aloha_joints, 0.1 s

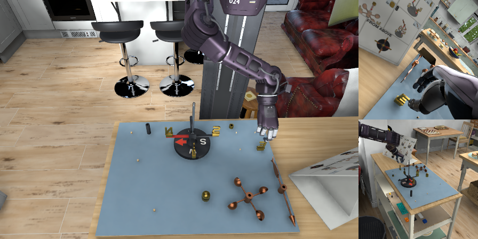R joints 74 -1 -119 86 32 -64 105, 463 129 101, 0 1 -100, 98 19 0, 21, tips 13 23 104, 20 56 105, 5 56 105, -8 34 55, -18 33 50. Torso joints 888. Base. Camera 989 -81 721, -66 -12 -74, -16 99 -1
[1.292, -0.025, -2.076, 1.494, 0.562, -1.117, 1.825, 0.26, 0.013, 0.023, 0.104, 0.020, 0.056, 0.105, 0.005, 0.056, 0.105, -0.008, 0.034, 0.055, -0.018, 0.033, 0.050, 0.888, 0.000, 0.000, 0.000]

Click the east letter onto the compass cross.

[1.210, -0.022, -2.043, 1.425, 0.505, -1.103, 1.780, 0.24, 0.012, 0.023, 0.104, 0.020, 0.055, 0.105, 0.005, 0.056, 0.105, -0.008, 0.034, 0.055, -0.018, 0.033, 0.050, 0.888, 0.000, 0.000, 0.000]
